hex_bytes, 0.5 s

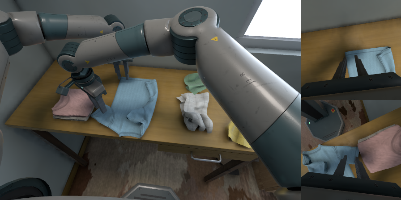R -215 529 358, 4 100 -1, -78 3 62, 32. L -140 538 558, 0 100 0, 99 0 -11, 31. Base. Head 7 53. Camera 1413, 0 80 60, 100 0 0

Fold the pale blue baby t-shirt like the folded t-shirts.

80C82C8507E280C7FABF47FE802813800800800C16800800800800800
